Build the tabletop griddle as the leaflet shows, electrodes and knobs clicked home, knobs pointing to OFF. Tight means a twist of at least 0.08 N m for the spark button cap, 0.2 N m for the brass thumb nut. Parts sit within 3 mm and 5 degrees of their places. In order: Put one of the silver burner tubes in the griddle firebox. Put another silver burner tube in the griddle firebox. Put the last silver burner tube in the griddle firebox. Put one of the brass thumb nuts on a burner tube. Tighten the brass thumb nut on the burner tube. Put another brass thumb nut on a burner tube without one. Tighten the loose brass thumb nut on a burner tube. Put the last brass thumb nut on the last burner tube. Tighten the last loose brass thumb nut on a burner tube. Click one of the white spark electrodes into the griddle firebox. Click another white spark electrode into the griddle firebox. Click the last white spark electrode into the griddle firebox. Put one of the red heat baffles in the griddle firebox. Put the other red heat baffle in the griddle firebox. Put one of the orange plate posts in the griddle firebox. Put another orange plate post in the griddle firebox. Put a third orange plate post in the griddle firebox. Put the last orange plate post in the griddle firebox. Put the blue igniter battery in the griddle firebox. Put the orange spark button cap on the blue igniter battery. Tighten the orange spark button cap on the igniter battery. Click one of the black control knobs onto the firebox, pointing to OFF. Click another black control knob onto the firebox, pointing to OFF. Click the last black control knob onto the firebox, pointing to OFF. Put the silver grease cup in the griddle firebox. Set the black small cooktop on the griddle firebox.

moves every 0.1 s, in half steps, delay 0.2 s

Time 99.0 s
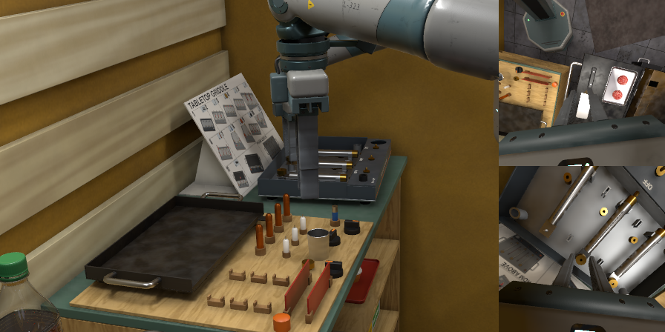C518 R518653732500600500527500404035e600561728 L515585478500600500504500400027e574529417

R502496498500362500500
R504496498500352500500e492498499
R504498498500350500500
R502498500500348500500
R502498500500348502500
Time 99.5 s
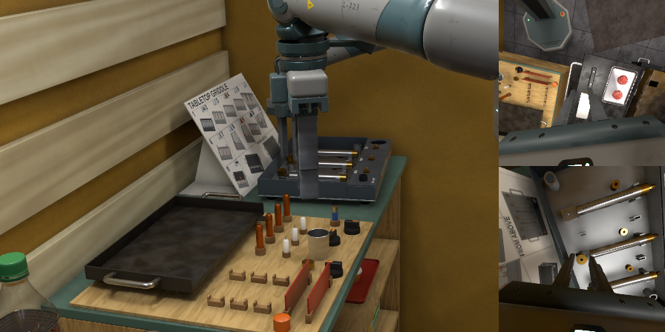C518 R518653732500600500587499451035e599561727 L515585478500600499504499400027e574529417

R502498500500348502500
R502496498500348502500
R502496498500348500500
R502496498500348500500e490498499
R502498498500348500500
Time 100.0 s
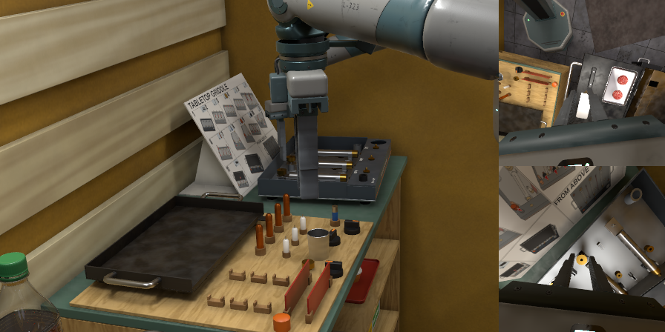C518 R518653733500600500586500551035e600561728 L515585478500600499504499400027e574529417

R502498498500348500500
R502498498500348500500
R502496500500348500500
R502496498500348500500
R502496498500348502500
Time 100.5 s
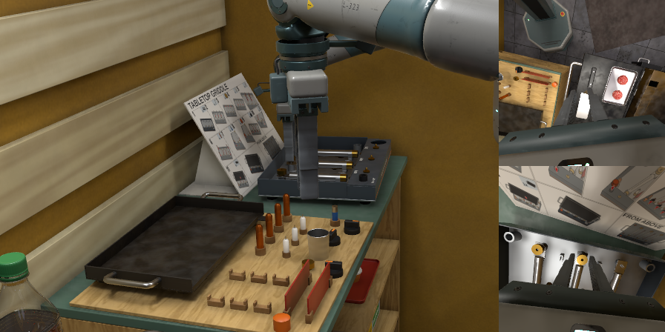C518 R518653732501600500499500600035e599561727 L515585478500600499504499400027e574529417

R502498498500348500500
R504498500500348500500e496496500
R502498498500348500500
R502496498500348500500
R502496498500348500500
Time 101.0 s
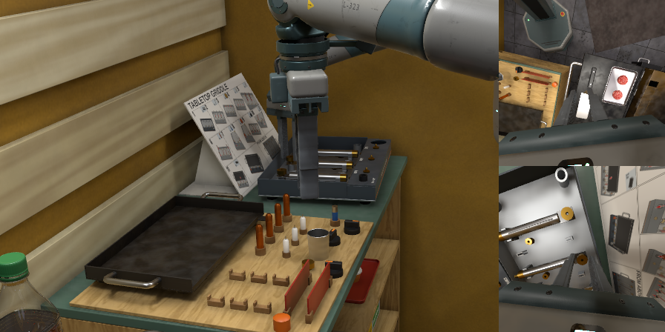C518 R518653733500600500413500549035e599560728 L515585478500600499504499400027e574529418

R504498500500348500500
R502498500500348500500
R502498500500348500500
R502496498500348500500
R502496498500358500500
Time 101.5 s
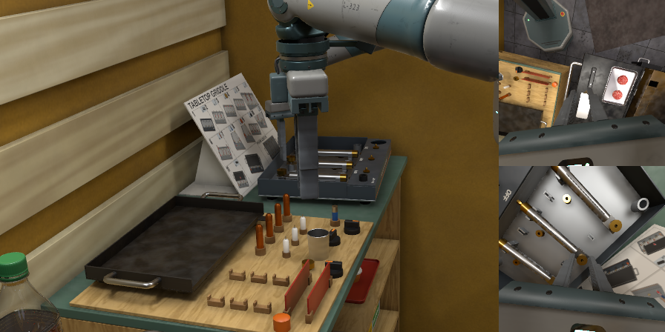C518 R518653733500600500414500449035e600561728 L515585478500600499504499400027e574529418

R502498498500390500500
R502496498500426500465
Re494494498
hold
hold
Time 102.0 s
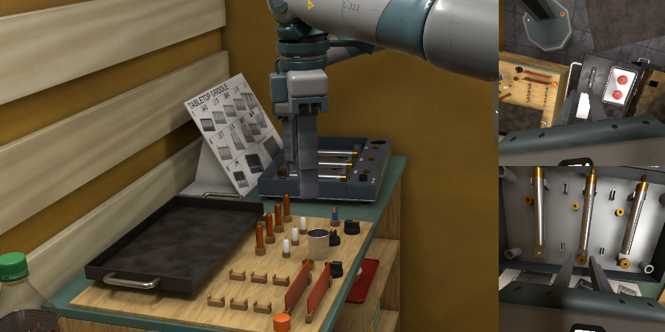C518 R518653733500600499477499403025e600561728 L515585478500600499504499400027e574529418

R502498498502512500500
R502498498500556500500
R502498498500600500500
R502498498500634500500
R502498498500646500500
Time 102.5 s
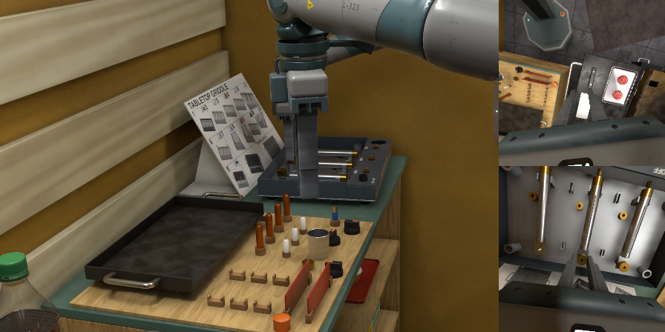C518 R518653733500600500466500406024e600560728 L515585478500600499504499400027e574529417

R502498498500652500500
R502498498500654500500
R502498498500654500500
R502498498500654500500
R502498498500654500500e492496499
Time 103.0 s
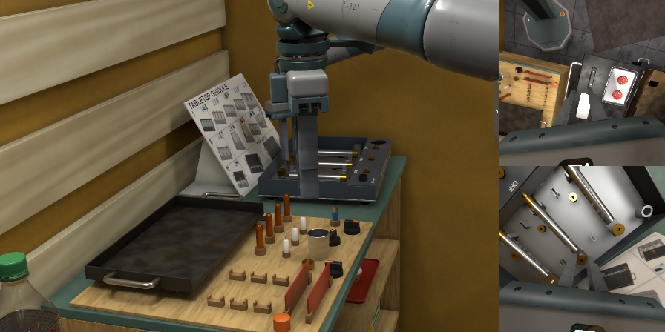C518 R518653733500600500402500478024e600561728 L515585478500600500504500400027e574529417

R502498498500654500500
R504498498500654500500
R504498498500654500500
R504498498500654500500
R504498498500654500500
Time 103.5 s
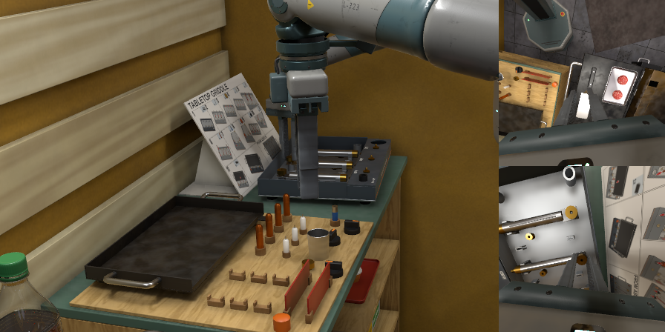C518 R518653733500600500433500574024e600560728 L515585478500600499504499400027e574529417

R504498498500654500500
R504498498498654500500
R504498498500654500500
R504498498500654500500e492496499
R504498496500654500500
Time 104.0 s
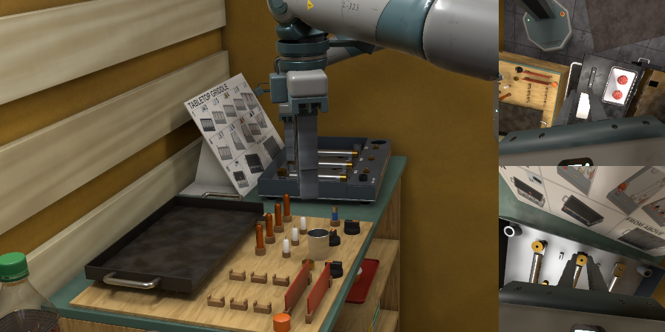C518 R518653733500600500522500598024e600561728 L515585478500600499504499400027e574529417

R504498496500654500500
R504498496500654500500
R504498496500654500500
R504498496500654500500
R504498496500654500500
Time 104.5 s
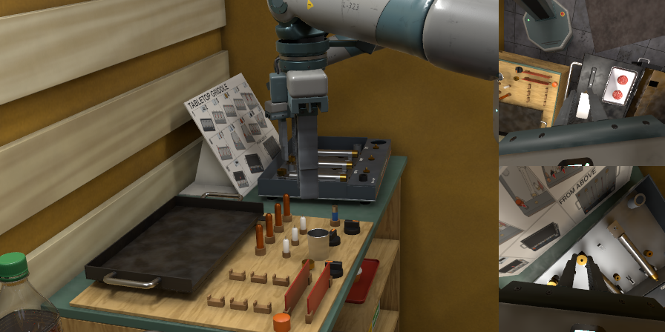C518 R518653733500600500598500518024e599560727 L515585478500600499504499400027e574529417

R502498496500654500500
R502498496500654500500
R502498496500648500500
R502498496500614500500e492496499
R502498496500572500500
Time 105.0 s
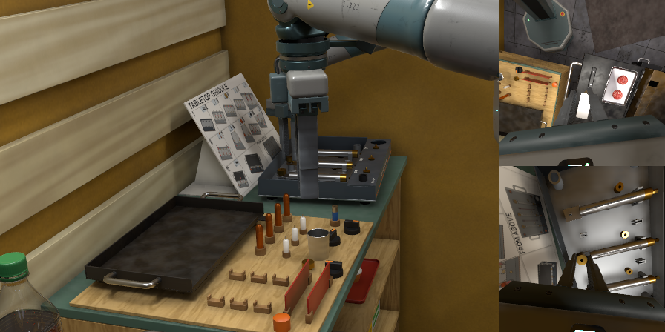C518 R518653733500600500564500423024e599561727 L515585478500600499504499400027e574529417

hold
R502496498500514500500
hold
hold
hold
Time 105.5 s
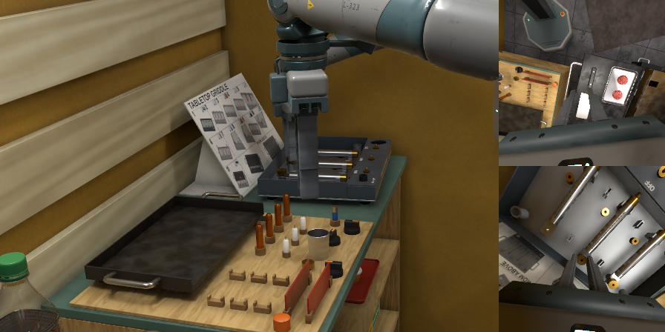C518 R518653733500600500527500404024e599560727 L515585478500600499504499400027e574529417

R502496496500500500511
hold
hold
hold
R502498500500494502500
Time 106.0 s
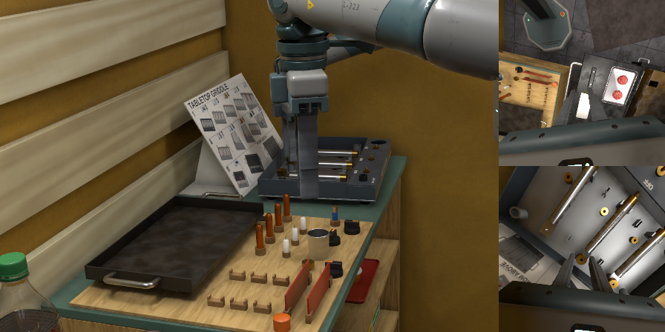C518 R518653732500600500527500404035e599560727 L515585478500600499504499400027e574529417

R502498500500458502500
R502498500500412500500
R502498498500376500500
R502498498500358500500
R502498498500352500500
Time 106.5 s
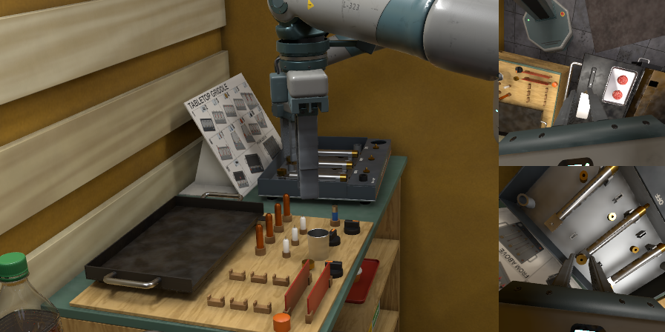C518 R518653732500600500559500419035e599560727 L515585478500600499504499400027e574529417

R504498500500348500500
R502496500500348500500
R502496498500348500500
R502496498500348500500e492498499
R502498498500348500500
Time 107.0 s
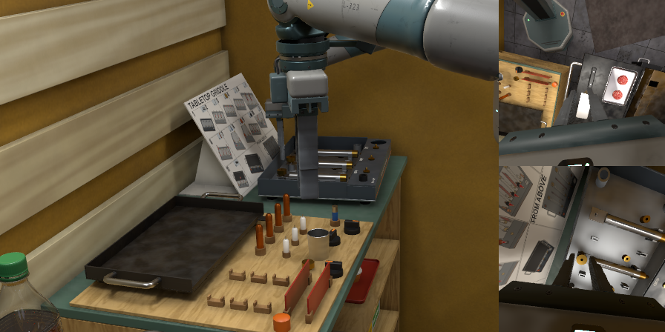C518 R518653733500600500600500510035e599561727 L515585478500600499504499400027e574529417

R502496498500348502500
R502496498500348502500
R504498500500348500500
R502498498500348500500
R502498498500348500500
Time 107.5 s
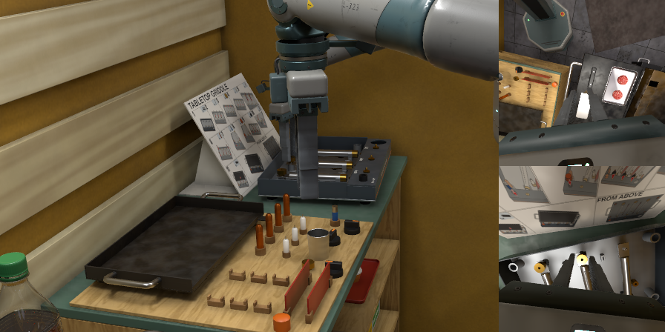C518 R518653732500600500541500591035e600561728 L515585478500600500504500400027e574529417

R502498498500348500500
R502498498500348500500e492498499
R502496500500348500500
R502496500500348500500
R502496498500348500500
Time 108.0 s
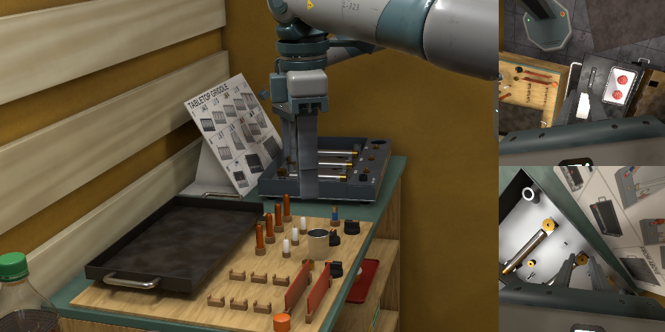C518 R518653732500600500442500581035e599561727 L515585478500600499504500400027e574529417

R502496498500348500500
R502496498500348500500
R504498498500348500500
R504498498500348500500
R502498498500348500500e490498499
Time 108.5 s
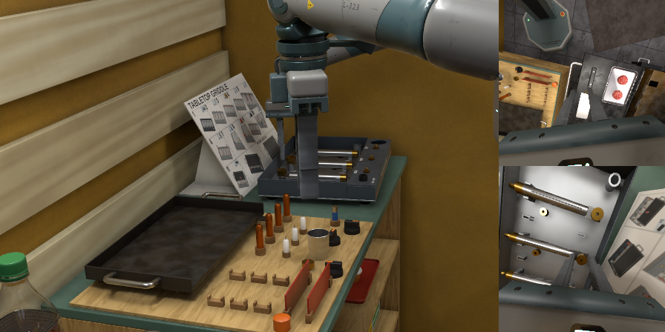C518 R518653732500600500400500490035e600561728 L515585478500600500504500400027e574529417

R502498500500348500500
R502496500500348500500
R502496498500370500500
R502496498500404500465
R502498498500442500500
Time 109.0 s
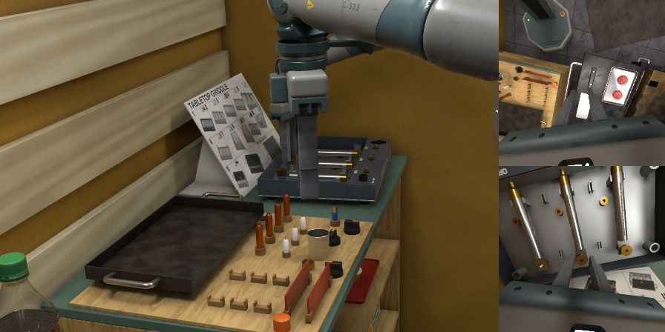C518 R518653732500600499457499410035e600561728 L515585478500600499504499400027e574529417

hold
hold
hold
R502498498500528500500
R502498498502574500500
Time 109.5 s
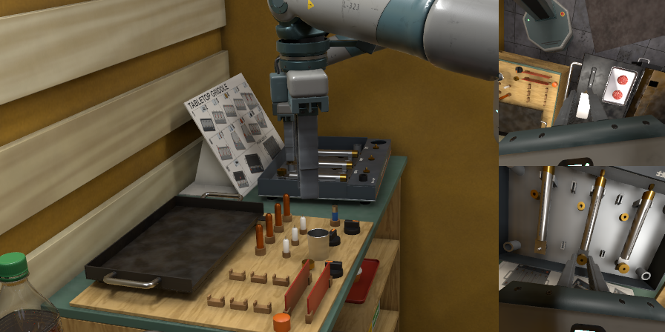C518 R518653733500600499481499402025e599561728 L515585478500600499504499400027e574529417

R502498498502618500500
R502498498500642500500
R502498498500650500500
R502498498500652500500e494496498
R502498498500652500500
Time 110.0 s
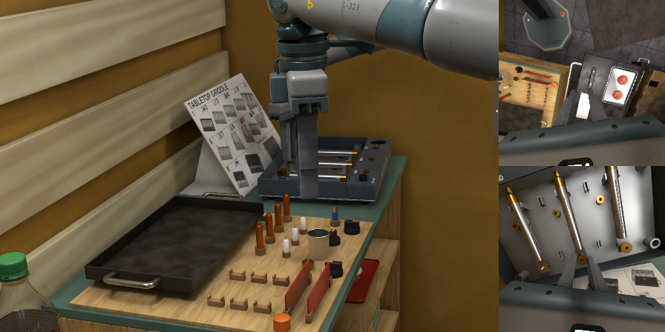C518 R518653733500600500421500439025e599561727 L515585478500600499504499400027e574529417

R502498498500654500500
R502498498500654500500
R502498500500654500500
R504498500500654500500
R504498500500654500500
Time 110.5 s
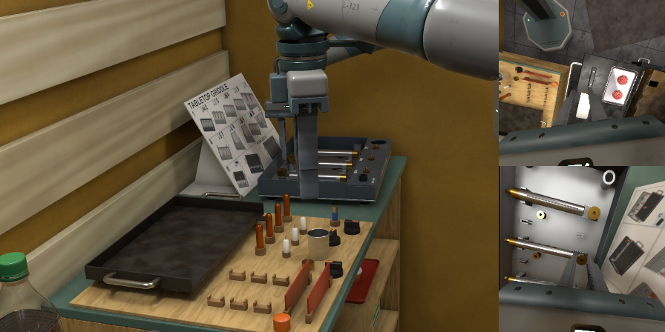C518 R518653732500600500408500538024e599561727 L515585478500600499504499400027e574529417

R504498498500654500500
R504498498500654500500e496496500
R504498498500654500500
R504498498500654500500
R504498498500654500500
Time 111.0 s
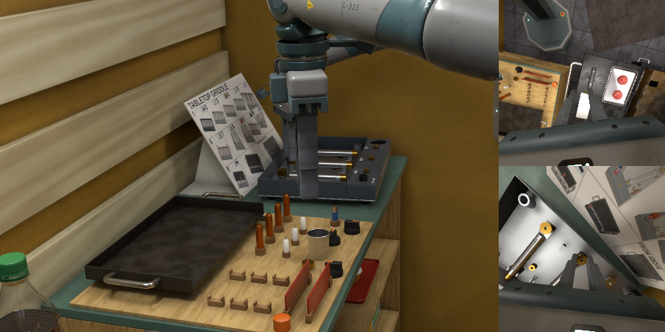C518 R517653733500600500488500599024e599561728 L515585478500600499504499400027e574529417

R504498498500654500500
R504498498500654498500
R504498496500654498500
R504498496500654498500
R504498496500654500500
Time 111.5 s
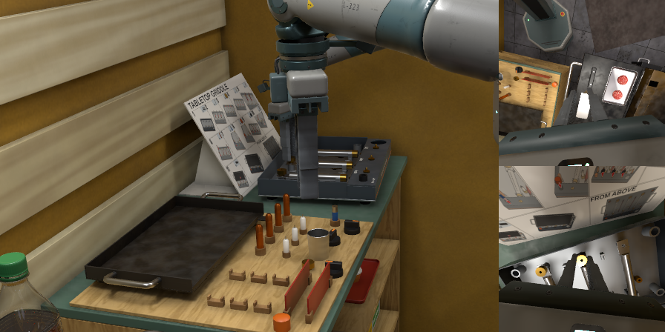C518 R518653733500600500581500559024e600561728 L515585478500600499504499400027e574529418

R504498496500654500500e492496499
R504498496500654500500
R504498496500654500500
R504498496500654500500
R502498496500654500500
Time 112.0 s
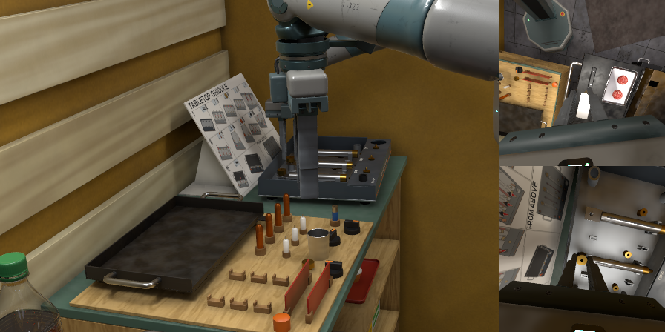C518 R518653733500600500591500458024e600560728 L515585478500600499504499400027e574529417

R502498496500638500500
R502498496500598500500
R502498496498556500500
hold
hold
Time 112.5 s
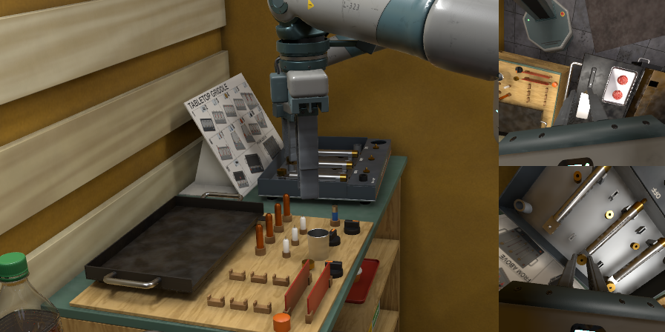C518 R518653733500600500530500405024e600561728 L515585478500600499504499400027e574529417

hold
hold
R502498496500500500511
hold
hold
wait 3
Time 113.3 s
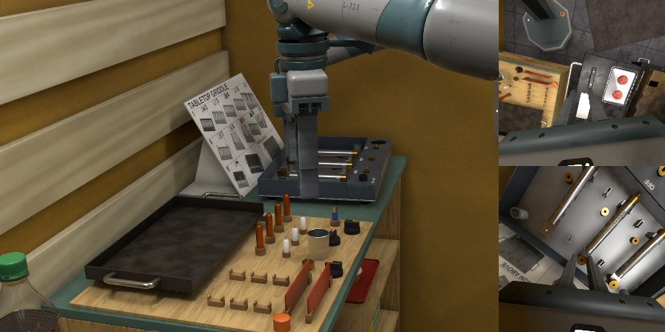C518 R518653733500600500527500404024e600561728 L515585478500600499504499400027e574529417

R502496500500498500500
R502496500500462500500
R502496500500418500500
R502496500500378500500
R502498500500358500500
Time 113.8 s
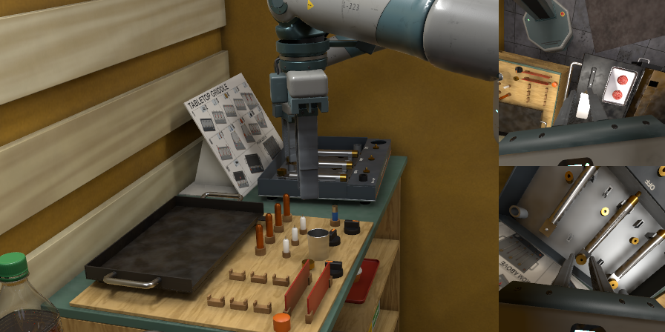C518 R518653732500600500531500405035e599561727 L515585478500600499504499400027e574529417

R504498500500350500500e492498499
R502498498500348500500
R502496498500348500500
R502498498500348500500
R502498498500348500500
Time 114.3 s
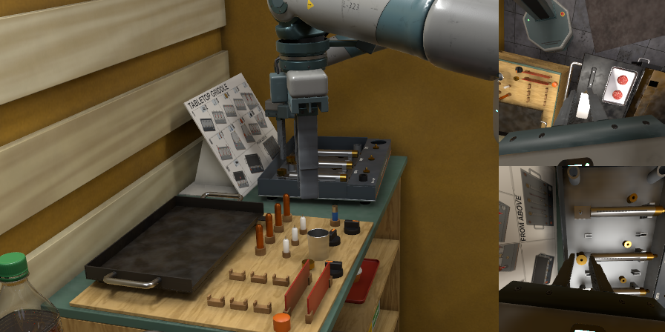C518 R518653733500600500597500477035e599561727 L515584478500600500504500400027e574529417

R502498498500348500500
R502496500500348500500
R502496500500348500500
R504496500500348500500e496496500
R504498498498348500500
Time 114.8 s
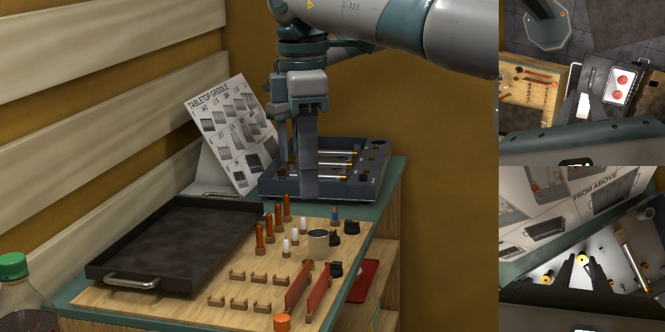C518 R518653733500600500576500565035e599561727 L515585478500600500504500400027e574529417

R502496498498348500500
R502496498498348500500
R502498498500348500500
R502498498500348502500
R502498498500348500500
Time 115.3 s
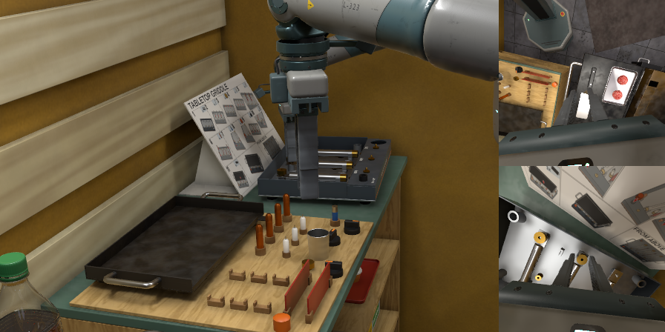C518 R518653733500600500472500596035e599561727 L515585478500600499504499400027e574529417

R502496498500348500500
R502496498500348500500e492496499
R502498498500348500500
R502498500500348500500
R502498500500348500500
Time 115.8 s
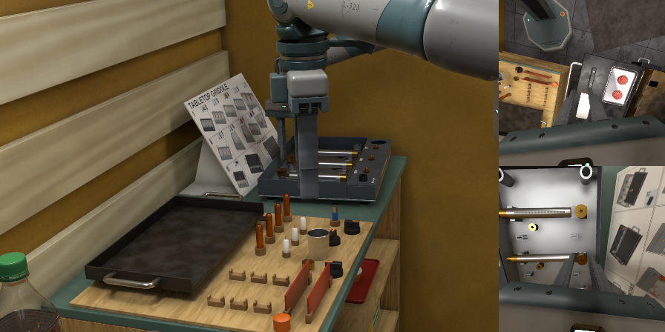C518 R518653732500600500403500523035e599561727 L515585478500600499504500400027e574529417

R502498500500348500500
R502496498500348500500
R502496498500348500500
R502496498500366500500
R502498498500400500500
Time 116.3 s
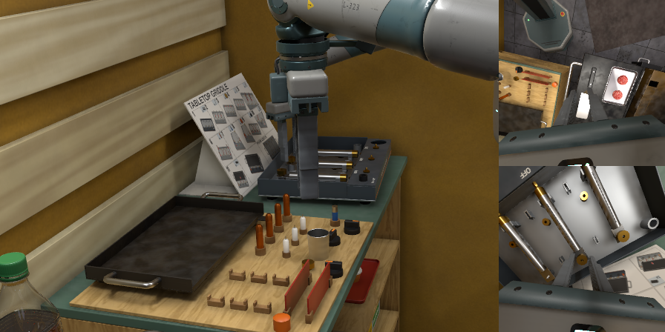C518 R518653733500600500424500435035e599561727 L515585478500600499504499400027e574529417

R504498498500440500465
R502498498500470500500
R502496498
hold
R502496498500524500500
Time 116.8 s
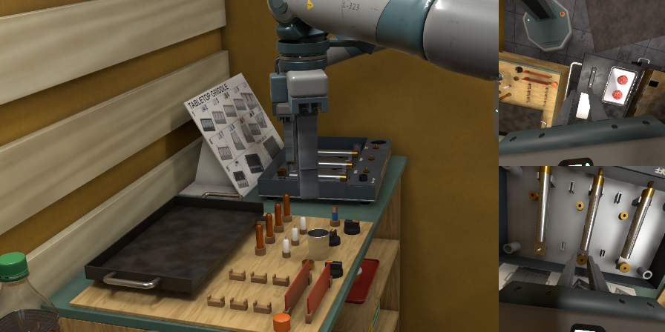C518 R518653733500600500480500402026e599561727 L515585478500600499504499400027e574529417

R502496498500570500500
R502496498500614500500e492498499
R502496498500640500500
R502496498500648500500
R502496498500652500500
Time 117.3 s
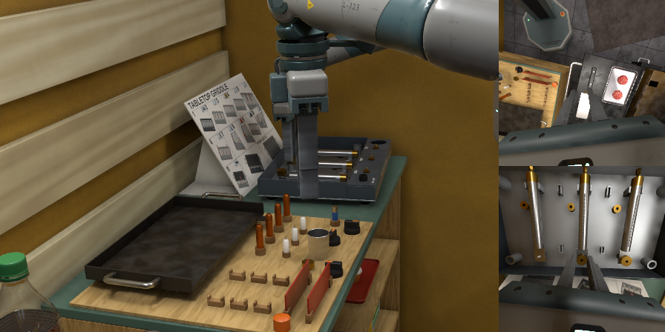C518 R518653733500600500445500416026e599561727 L515585478500600499504499400027e574529417

R502496498500654500500
R502496498500654500500
R504496500500654500500
R504496500500654500500e496496500
R504496500500654500500
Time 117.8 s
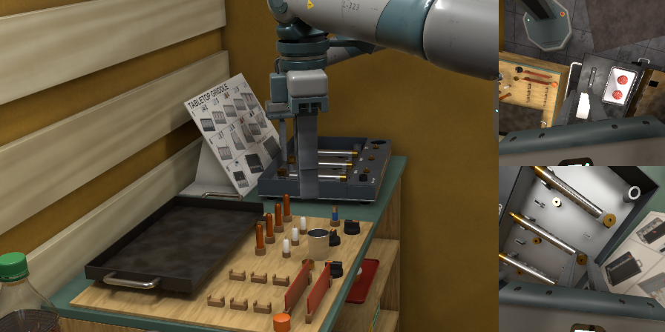C518 R518653733500600500400500505026e600561727 L515585478500600499504499400027e574529417

R504496498500654500500
R504496498500654500500
R504496498500654500500
R504496498500654498500
R504496498500654498500
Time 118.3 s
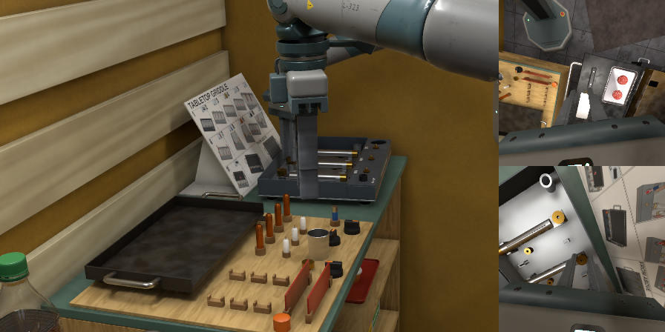C518 R518653733500600500456500590026e600561728 L515585478500600499504499400027e574529417

R504496498500654498500
R504496498500654500500e492496499
R504496498500654500500
R504496498500654500500
R504496498500654500500
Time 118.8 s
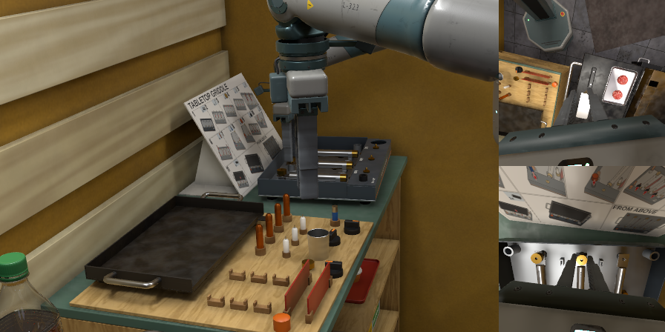C518 R518653733500600500557500583026e599561728 L515585478500600499504499400027e574529417

R504496498500654500500
R504496498500654500500
R504496498500654500500
R504496496500654500500
R504496496500654500500
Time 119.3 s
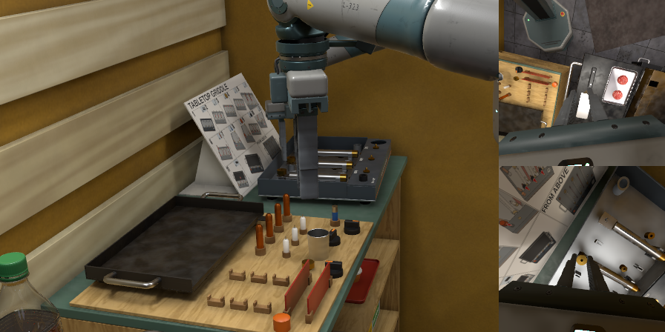C518 R518653733500600500600500491026e600561728 L515585478500600499504499400027e574529417

R504496496500654500500e490498499
R502496498500640500500
R502496498500602500500
R502496498500560500500
hold
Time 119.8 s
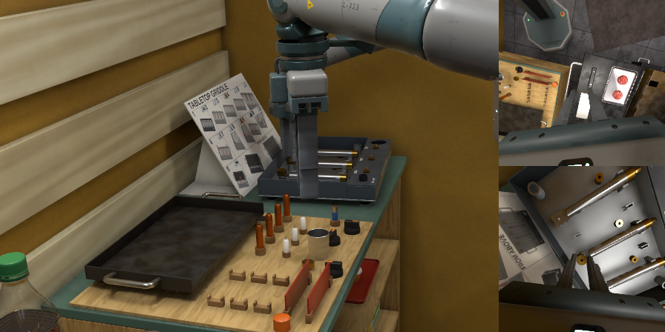C518 R518653733500600500544500410026e599561728 L515585478500600499504499400027e574529417

hold
R502496498500504500500
hold
hold
R502496498500500500510
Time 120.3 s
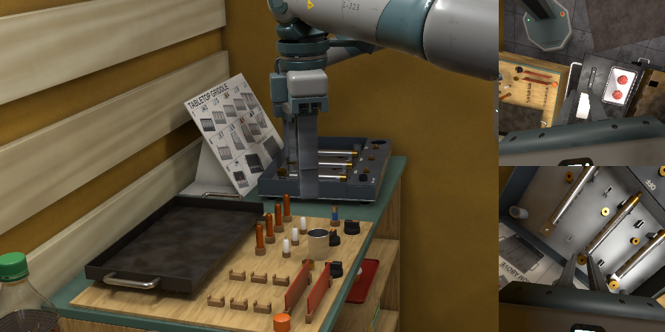C518 R518653733500600500527500404026e599561727 L515585478500600499504499400027e574529417

R502496498500500500509
R502496498500498500500
R502498498500466500500
R502498498500422500500
R504498498500382500500
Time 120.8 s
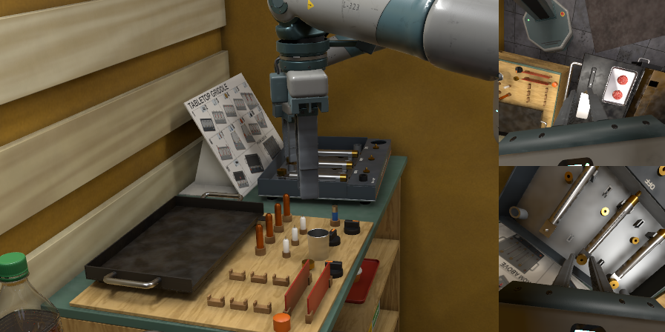C518 R518653733500600500528500404035e599561727 L515585478500600500504500400027e574529417

R504496498500360500500
R504496498500352500500
R502496498500350500500
R502498500500350500500
R502498500500350500500e492498499
